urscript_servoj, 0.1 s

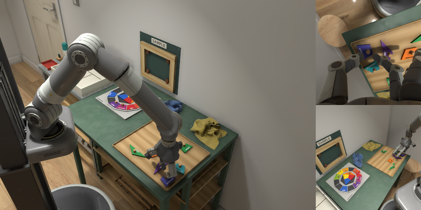R joints 36 33 4 105 -15 50 -138, 510 -283 68, -1 2 -100, -6 100 2, 24, tips 0 -25 176, 30 125 157, 0 23 178, -30 124 157. Torso joints 721. Camera 187 -997 1009, 29 75 -60, 94 -35 2
servoj([0.6219, 0.5734, 0.0643, 1.8337, -0.2549, 0.8767, -2.4105])
rq_move(215)
set_thumb([0.000, -0.025, 0.176])
set_index([0.030, 0.125, 0.157])
set_middle([0.000, 0.023, 0.178])
set_ring([-0.030, 0.124, 0.157])
set_torso([0.721])

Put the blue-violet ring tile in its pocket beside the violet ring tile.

servoj([0.6171, 0.5829, 0.0620, 1.8414, -0.2517, 0.8495, -2.3951])
set_index([0.030, 0.124, 0.157])
set_middle([0.000, 0.022, 0.178])
set_ring([-0.030, 0.125, 0.157])
